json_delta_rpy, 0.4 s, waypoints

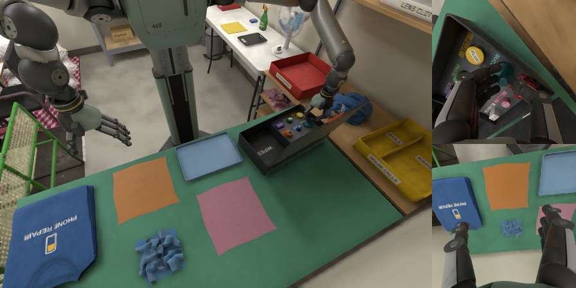R 515 -324 356, 0 0 -100, 0 100 0, 126, tips 0 -75 145, 23 74 147, 0 74 147, -23 74 147. L 480 579 98, 0 -3 -100, 74 67 -2, 16, tips 0 17 145, 23 -13 146, 0 -17 147, -23 -13 146. Base. Camera 955 -128 820, -55 21 -81, 35 94 0

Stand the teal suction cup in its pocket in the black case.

{"right": {"position": {"x": -0.1, "y": 0.0, "z": 0.0}, "rotation": {"roll": 0.1, "pitch": 0.0, "yaw": 0.0}}, "left": {"position": {"x": 0.3, "y": -1.2, "z": -1.3}, "grip": 0.00, "thumb": {"thumb_x": 0.0, "thumb_y": -5.0, "thumb_z": -1.0}, "index": {"index_x": 0.0, "index_y": 1.0, "index_z": 0.0}, "middle": {"middle_x": 0.0, "middle_y": 6.2, "middle_z": -1.8}, "ring": {"ring_x": 0.0, "ring_y": 1.0, "ring_z": 0.0}}}
